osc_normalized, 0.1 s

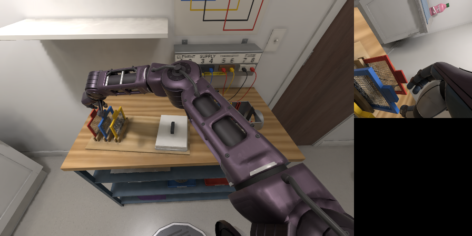R 647 125 176, 46 -20 -87, 40 92 0, 28, tips 13 19 104, 20 60 106, 5 59 105, -8 34 56, -18 33 50. Base. Camera 127 -27 568, 64 -23 -73, -34 -94 0

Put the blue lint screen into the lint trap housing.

[0.001, 0.002, -0.027, 0.000, 0.000, 0.000, 0.34, -0.001, 0.015, 0.000, 0.003, -0.013, -0.001, 0.005, -0.010, 0.000, 0.000, 0.000, 0.000, 0.000, 0.000, 0.000, 0.000, 0.000, 0.000]
